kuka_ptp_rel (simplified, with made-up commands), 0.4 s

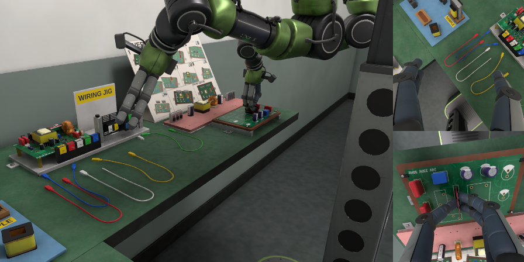R joints -27 -14 102 -32 -104 -65, 331 -147 59, 0 7 -100, 3 100 7, 0, tips 0 -8 145, 12 8 146, -12 8 146. L joints 70 -21 127 45 -95 64, 282 489 214, 30 40 -87, 73 -68 -6, 126, tips 0 75 145, 12 -74 147, -12 -74 147. Torso joints 837. Base. Camera -206 908 418, 56 -74 -37, -80 -60 1

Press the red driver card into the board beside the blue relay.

R: PTP_REL {A1 0.38, A2 -0.10, A3 -0.73, A4 0.35, A5 1.24, A6 0.33}
R: GRIP(0.4)
R: SET_thumb({thumb_x 0.0, thumb_y 15.9, thumb_z -10.0})
R: SET_index({index_x 0.0, index_y -13.3, index_z -7.6})
R: SET_middle({middle_x 0.0, middle_y -14.5, middle_z -7.6})
